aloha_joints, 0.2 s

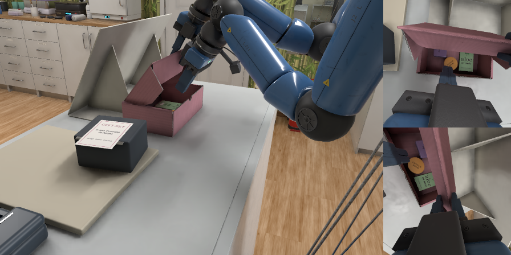R joints -27 33 87 -4 -92 -83, 642 57 170, 44 15 -88, 83 30 47, 24. L joints -16 8 114 -15 -94 27, 552 138 117, 50 12 -86, 26 -97 2, 0. Torso joints 762. Base. Camera 19 720 381, 58 -68 -44, -75 -66 3
[-0.280, 0.135, 1.995, -0.254, -1.640, 0.470, 0.00, -0.478, 0.574, 1.518, -0.072, -1.611, -1.452, 0.25, 0.762, 0.000, 0.000, 0.000]

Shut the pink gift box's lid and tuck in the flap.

[-0.221, 0.043, 2.147, -0.180, -1.640, 0.469, 0.05, -0.481, 0.568, 1.525, -0.073, -1.606, -1.441, 0.28, 0.762, 0.000, 0.000, 0.000]
